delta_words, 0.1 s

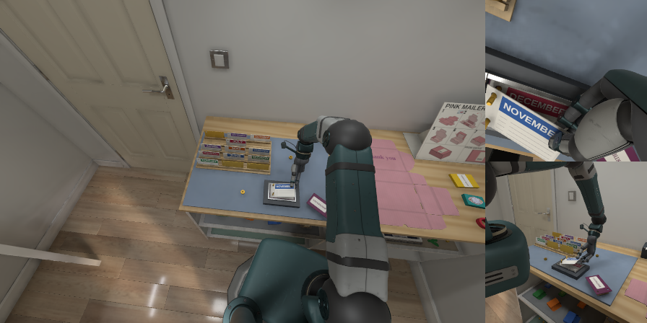R 227 797 382, -33 37 -87, 34 91 26, 0, tips 15 40 124, 21 54 126, 3 53 125. Base. Head 26 57. Camera 875, 0 84 54, 100 0 0

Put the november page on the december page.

R down 4 near 2 tipaway 8 tipright 1 open 6t500495500i500505500m500506500 B500500500 E499500
